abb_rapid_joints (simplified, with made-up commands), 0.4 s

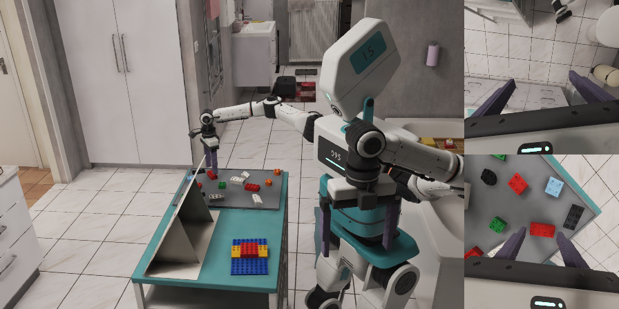R joints 105 93 -113 65 -87 83 -26, 310 -705 57, 0 1 -100, -4 -100 -1, 73. L joints 149 54 -123 75 -63 115 -93, 420 420 399, 0 0 -100, -94 34 0, 128. Torso joints 386. Base. Camera 971 1015 1016, -37 -82 -44, -90 43 -6
T_ROB_R: MoveAbsJ [105.5,92.7,-113.3,65.1,-86.9,82.9,-25.5], v10, fine, tool0;
T_ROB_R: g_MoveTo 73.5;
T_ROB_L: MoveAbsJ [149.1,54.2,-122.7,75.3,-63.4,115.2,-92.5], v10, fine, tool0;
T_ROB_L: g_MoveTo 128.0;
Set_torso [386.1];
Set_base [0.0,0.0,0.0];

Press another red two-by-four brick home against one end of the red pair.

T_ROB_R: MoveAbsJ [105.1,92.3,-113.6,64.5,-86.7,82.3,-25.9], v10, fine, tool0;
T_ROB_R: g_MoveTo 79.5;
